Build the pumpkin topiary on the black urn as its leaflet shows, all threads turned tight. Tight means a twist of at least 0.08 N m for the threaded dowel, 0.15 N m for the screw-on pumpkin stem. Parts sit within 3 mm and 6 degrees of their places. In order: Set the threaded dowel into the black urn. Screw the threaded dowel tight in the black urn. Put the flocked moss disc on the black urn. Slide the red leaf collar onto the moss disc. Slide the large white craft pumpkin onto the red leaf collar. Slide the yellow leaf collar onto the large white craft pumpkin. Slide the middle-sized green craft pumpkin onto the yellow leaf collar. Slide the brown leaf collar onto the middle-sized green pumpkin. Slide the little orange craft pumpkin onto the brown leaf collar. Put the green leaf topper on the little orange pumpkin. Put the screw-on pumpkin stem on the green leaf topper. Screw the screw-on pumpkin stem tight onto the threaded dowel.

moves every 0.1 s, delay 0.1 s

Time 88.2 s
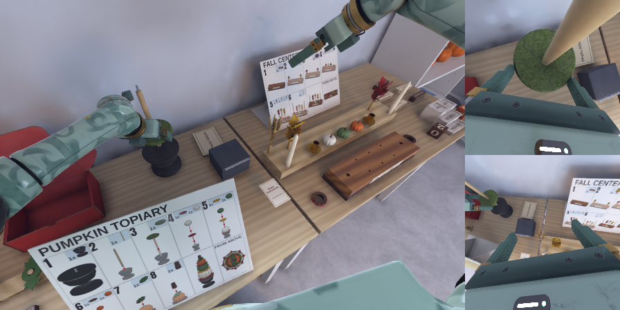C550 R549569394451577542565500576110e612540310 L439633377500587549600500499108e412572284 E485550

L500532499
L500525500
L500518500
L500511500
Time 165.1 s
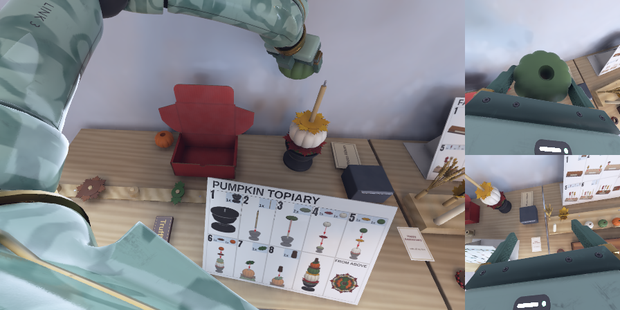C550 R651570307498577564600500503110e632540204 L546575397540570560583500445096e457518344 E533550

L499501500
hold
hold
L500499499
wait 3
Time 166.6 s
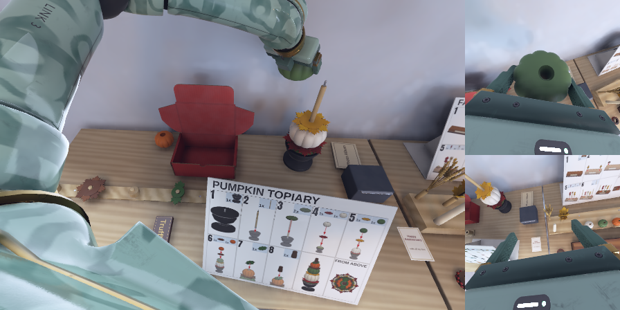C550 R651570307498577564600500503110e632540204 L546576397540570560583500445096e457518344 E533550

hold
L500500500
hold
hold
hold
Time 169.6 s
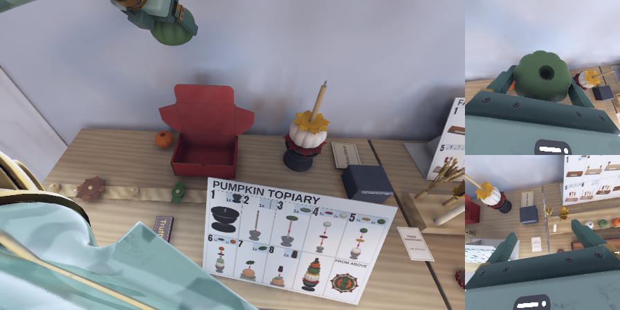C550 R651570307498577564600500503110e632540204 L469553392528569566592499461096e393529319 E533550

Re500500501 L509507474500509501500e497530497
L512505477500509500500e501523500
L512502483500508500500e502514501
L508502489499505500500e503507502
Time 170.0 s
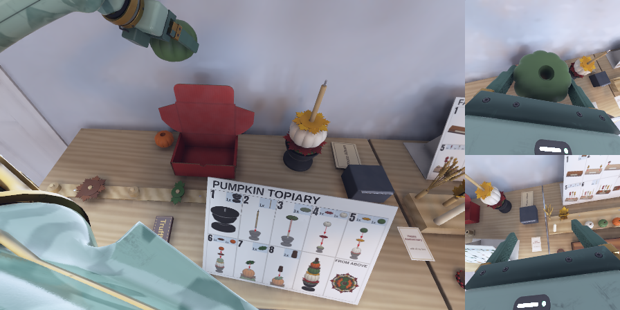C550 R651570307498577564600500503110e632540204 L472556381537569562586500449096e391543317 E533550

Le501503501
L501500498
hold
hold
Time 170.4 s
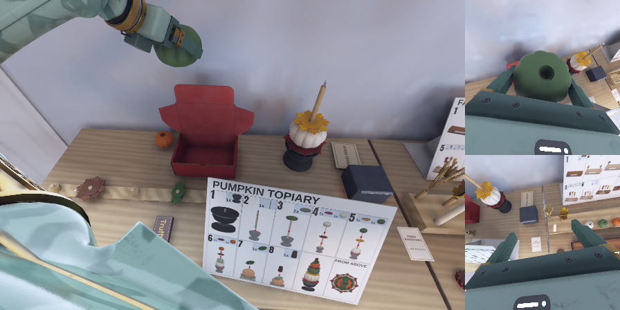C550 R651570307498577564600500503110e632540204 L475557378540570560584500445096e391545317 E533550

L498501499
L494510495
L491521493501500500500
L495524498
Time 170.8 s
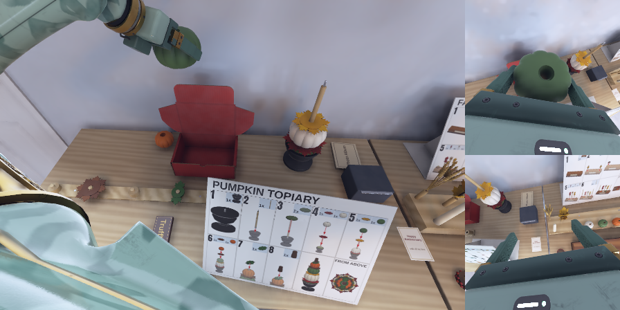C550 R651570307498577564600500503110e632540204 L474559377540570560584500445096e392550317 E533550

L504521503
L514511507500500501500e499480507
L519503509e500466512
L518500510e508479515
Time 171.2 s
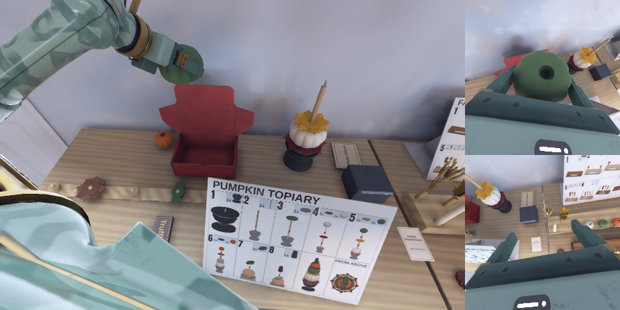C550 R651570307498577564600500503110e632540204 L475567378539570560584501445096e393556317 E533550

L517499510500500499500e517508517
L525501510e531531523
L539503509e546538529
L550504507
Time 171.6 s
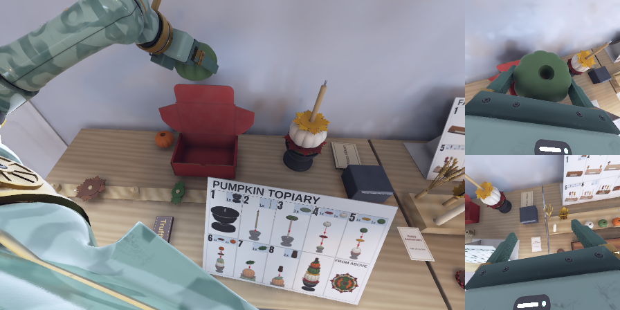C550 R651570307498577564600500503110e632540204 L484568382539570560584500445096e401557325 E533550

L554505505
L553505504
L551505503
L550505504
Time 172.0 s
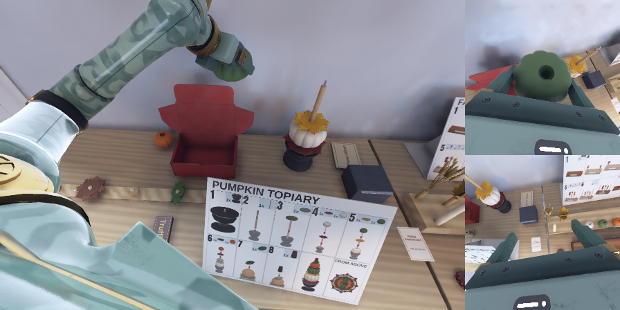C550 R651570307498577564600500503110e632540204 L510571385539570560583501445096e430569338 E533550

L550506504e551511507
L544505504501499499500
L533503503
L520502501
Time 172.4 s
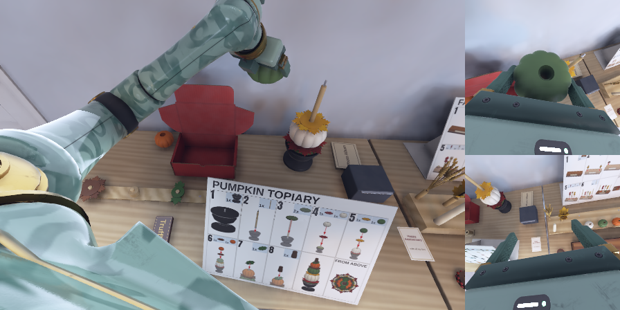C550 R651570307498577564600500503110e632540204 L528573387539570560584501445096e446572340 E533550

L509501500
L503500500
hold
hold
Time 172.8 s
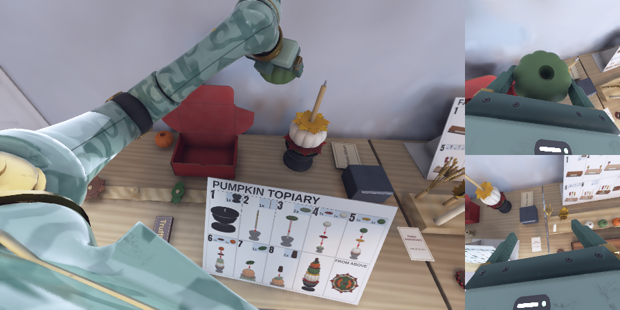C550 R651570307498577564600500503110e632540204 L534574387539569561584501445096e452572340 E533550

hold
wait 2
L512500502
L527501505
L541501507
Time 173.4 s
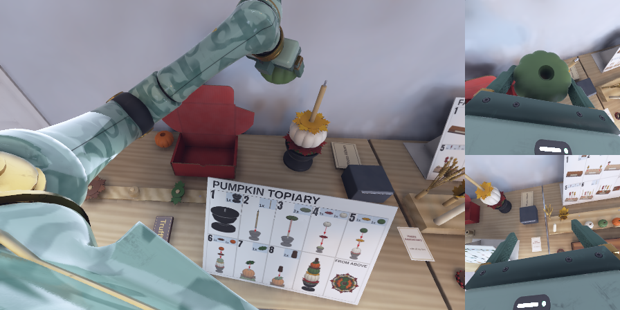C550 R651570307498577564600500503110e632540204 L536574388539569561584501445096e454572340 E533550

L548501508
L550501509500500499500
L549501509
L543502507
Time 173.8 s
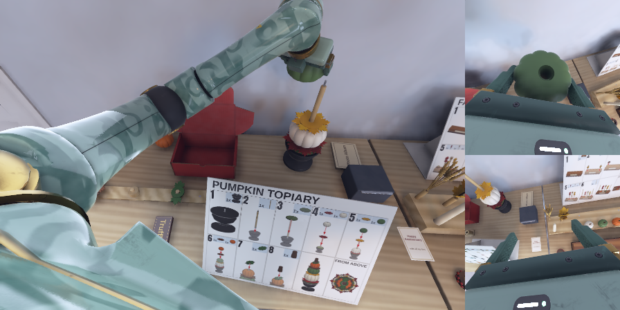C550 R651570307498577564600500503110e632540204 L555575392538570560584501446096e471568339 E533550

L534504505
L519511502
L506517500
L500518500
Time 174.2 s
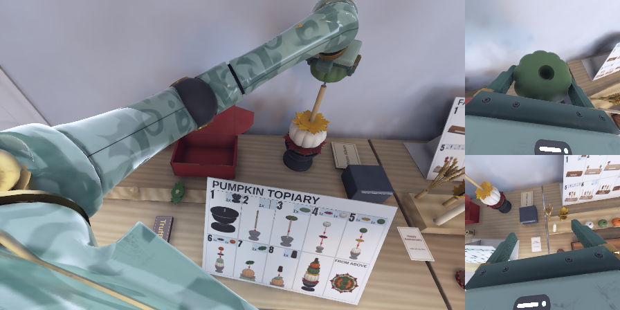C550 R651570307498577564600500503110e632540204 L570578394539570561584501446096e484563336 E533550

L499516500
L499514499
L500515499
L499523500
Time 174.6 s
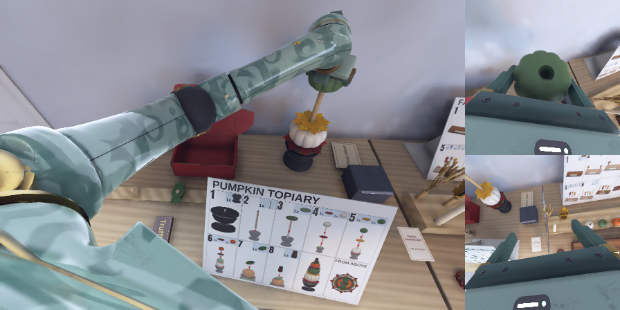C550 R651570307498577564600500503110e632540204 L570586394539569561584500445096e483566335 E533550

L499531500
L499536500
L499537499
L499537499
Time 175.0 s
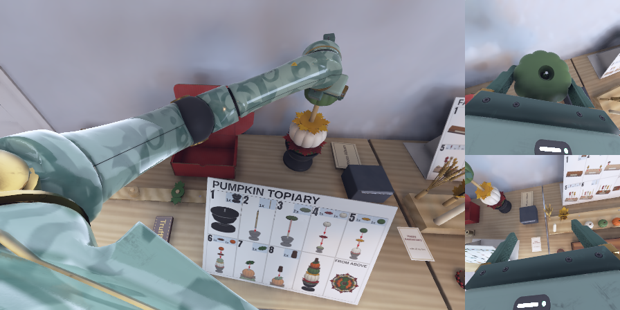C550 R651570307498577564600500503110e632540204 L570598394539569561584500445096e482571334 E533550

L499536500
L499529500
L499521499
L499514499
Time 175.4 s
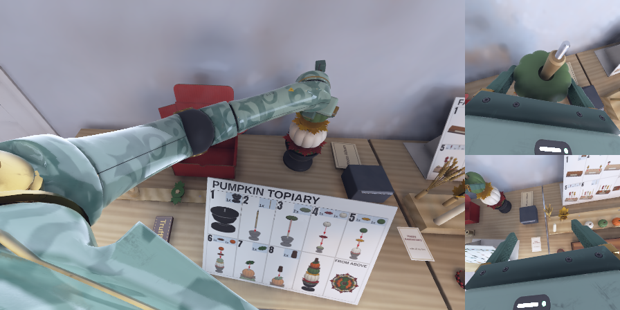C550 R651570307498577564600500503110e632540204 L570613394539569561584500445096e482576331 E533550

L499508499
L499503499
hold
L499503500
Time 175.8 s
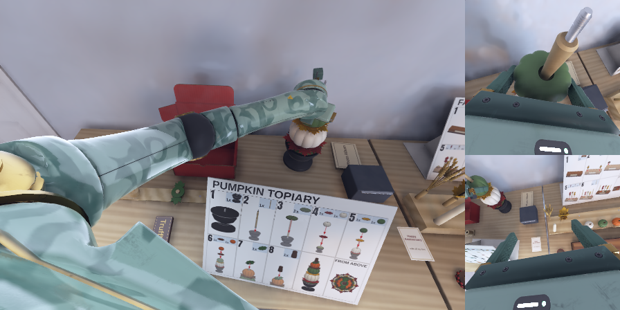C550 R651570307498577564600500503110e632540204 L570617394540569561584500445096e483577331 E533550

hold
hold
L500500500500500500500
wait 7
L500499500500500500514
L500500500
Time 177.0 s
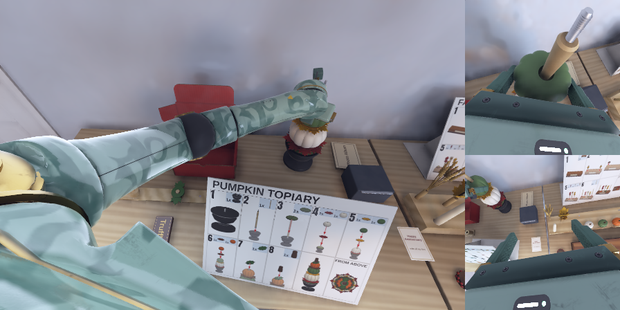C550 R651570307498577564600500503110e632540204 L570617394540569561584500445096e483577330 E533550

L499501499
L499501499500500501500
hold
hold
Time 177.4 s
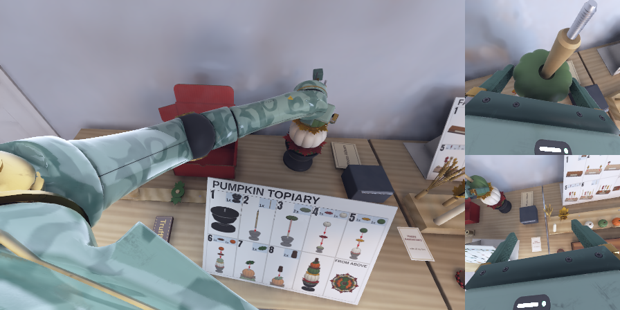C550 R651570307498577564600500503110e632540204 L570618394539569561584501445110e483577330 E533550

hold
L496494495
L492487488
L488481482
